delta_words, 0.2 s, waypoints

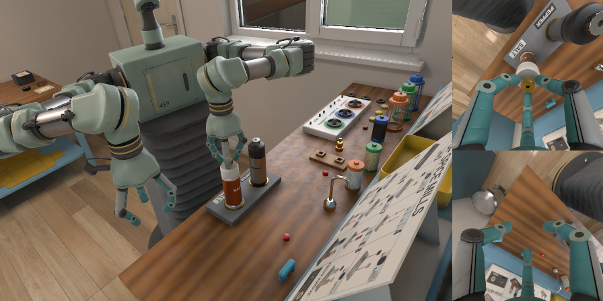R -218 445 463, 0 100 0, 53 0 85, 60, tips 0 -38 146, 33 19 146, -33 19 146. L -50 486 671, 0 100 0, 86 0 52, 31, tips 0 23 146, 20 -11 147, -21 -12 146. Base. Camera 680, -6 56 82, 99 11 0

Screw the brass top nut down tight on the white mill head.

R right 0 open 1t500500500i500500500m500500500 L away 1 ccw 6 open 1t500500500i500501500m500500500 B500500500
